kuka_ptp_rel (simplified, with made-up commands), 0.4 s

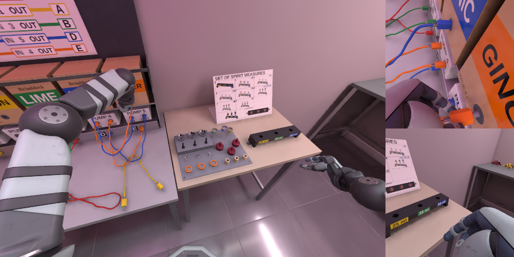R joints 140 112 65 136 75 29 -4, 410 -417 192, 52 37 -77, 57 -82 0, 16, tips 13 19 105, 13 60 105, 6 36 62, -9 34 56. L joints 116 17 49 51 65 -5 84, 716 305 242, 83 -12 -55, 28 -75 60, 3, tips 9 -30 104, 13 -53 105, 6 -37 53, -9 -36 47. Torso joints 812. Base. Head 0 45. Camera 134 -1 648, 71 0 -71, 0 -100 0

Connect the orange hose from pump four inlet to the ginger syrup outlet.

R: PTP_REL {A1 -0.02, A2 -0.23, A3 -0.18, A4 -0.06, A5 -0.09, A6 0.10, A7 0.14}
R: GRIP(16.8)
L: PTP_REL {A1 -0.80, A2 -0.33, A3 0.78, A4 3.59, A5 -0.46, A6 8.94, A7 9.56}
L: GRIP(0.0)
L: SET_thumb({thumb_x -0.1, thumb_y -0.6, thumb_z -1.0})
L: SET_index({index_x 0.0, index_y 0.9, index_z -1.5})
